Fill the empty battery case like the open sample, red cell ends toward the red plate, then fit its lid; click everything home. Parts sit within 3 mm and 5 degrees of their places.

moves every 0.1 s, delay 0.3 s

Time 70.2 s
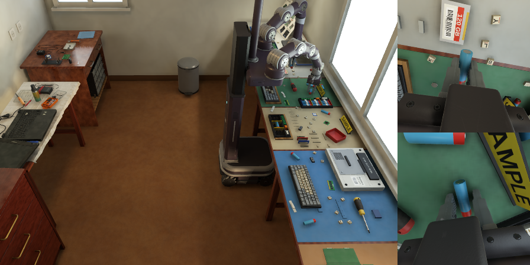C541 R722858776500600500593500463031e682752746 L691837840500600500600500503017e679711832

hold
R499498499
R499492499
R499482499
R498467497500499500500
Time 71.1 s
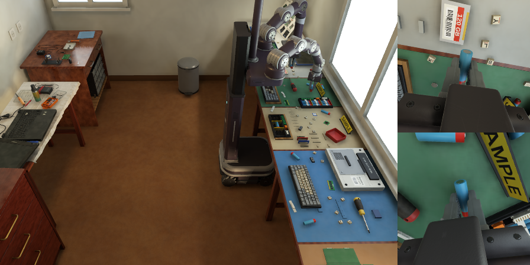C541 R722848776500600500593500463017e682745745 L691837840500600500600500503017e679711832

R479490446499487500500 L509498456
R478496444499486500500 L512498449
R477498444499486500500 L513498446
R478499446499487500500 L514498447
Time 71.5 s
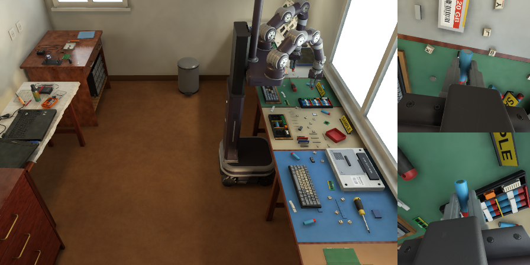C541 R716837760500600501597500476017e681725738 L693837830500600500600500503017e682711827

R480500452499488500500 L513498452
R484500464499491501500 L511497465
R489499476499494500500 L508498477
R494499488499497500500 L505498489
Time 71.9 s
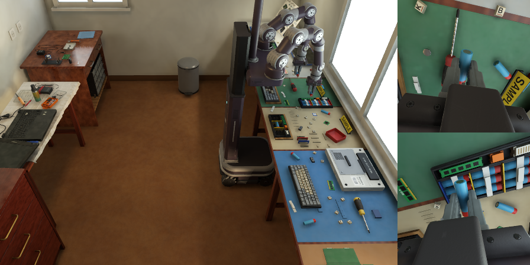C541 R707836738500600501600500496017e680716727 L698837808500600500600500503017e689710809

hold
hold
hold
hold
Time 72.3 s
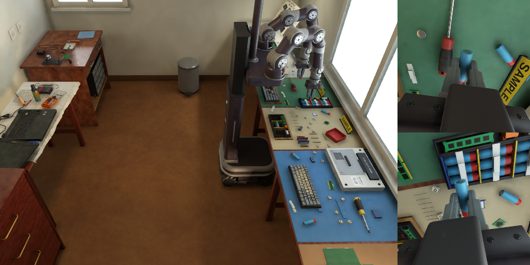C541 R703836729500600500600500503017e680713721 L701837800500600500600500503017e691710799

hold
B498498500
B492494500
B484487500
B476479500
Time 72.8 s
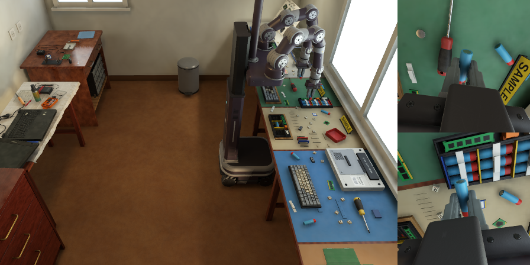C541 R703836729500600500600500503017e680714721 L701837800500600500600500503017e691710799

B468472500
B461467500
B455463500
R500499500 B451459500
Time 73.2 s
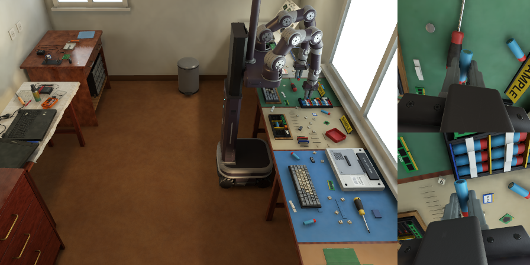C541 R696837723500600499600500503017e674713716 L694837793500600499600500503017e685710794

B449457501
B448456501
B447456500
B449457500
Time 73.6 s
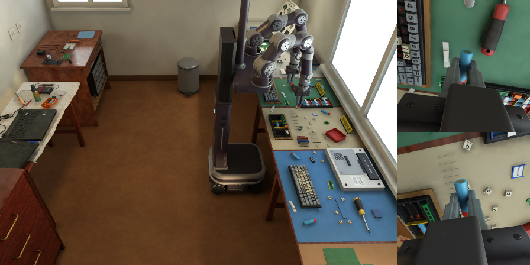C541 R677836706500600500600500503017e657713700 L675837776500600500600500503017e667710778

B452460500
B457463500
B462468500
B469474500
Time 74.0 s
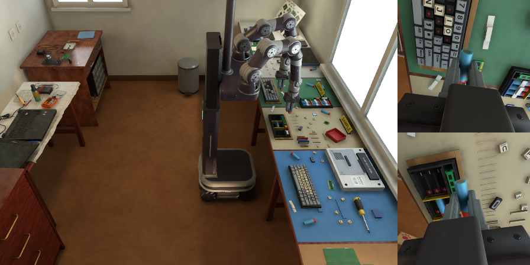C541 R655836686500600500600500503017e635714681 L653836757500600500600500503017e646710759

B476480500
B485487500
B493494500
hold
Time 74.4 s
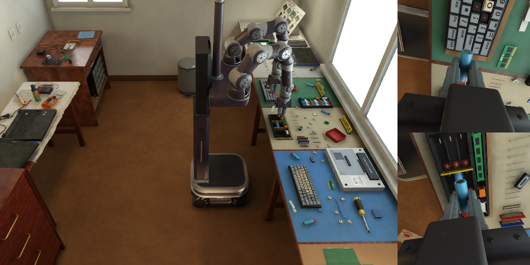C541 R641836673500600500600500503017e620714666 L638836743500600500600500503017e630710744

hold
hold
hold
hold
